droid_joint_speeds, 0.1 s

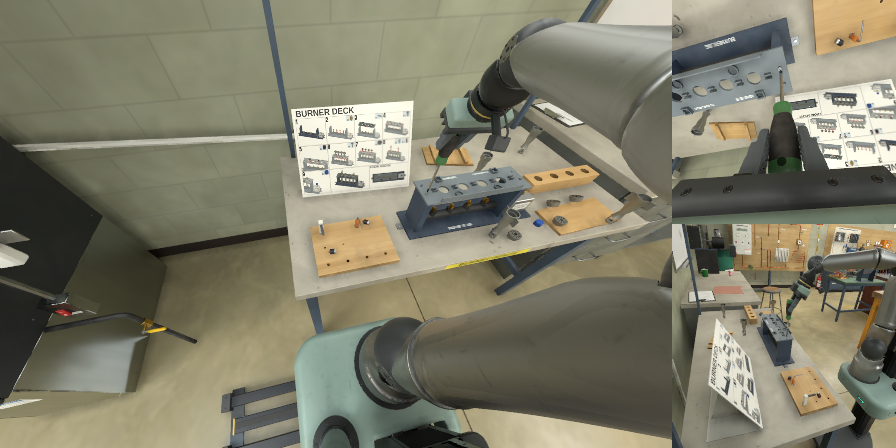R joints -26 -15 -52 110 -4 54 -17, 413 -220 325, 44 -6 -90, 15 99 0, 33. Torso joints 431. Base. Camera 5 135 635, 59 -12 -80, -20 -98 0

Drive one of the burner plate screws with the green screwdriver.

[0.00, 0.00, 0.00, 0.00, 0.00, 0.00, 0.00, 1.00, 0.000, 0.000, 0.000, 0.00]
